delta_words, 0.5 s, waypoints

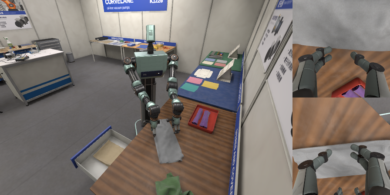R 49 831 745, 0 100 0, -7 0 100, 47, tips 0 -32 146, 12 31 146, -12 31 147. L 226 829 777, 0 100 0, -18 0 98, 47, tips 0 32 146, 12 -31 147, -12 -32 147. Base. Camera 1716, -1 55 84, 100 2 0

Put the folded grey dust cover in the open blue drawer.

R right 2 down 41 away 1 ccw 1t500500500i500500500m500500500 L left 3 down 42 near 1 cw 1 open 1t500500500i500500500m500500500 B500500500
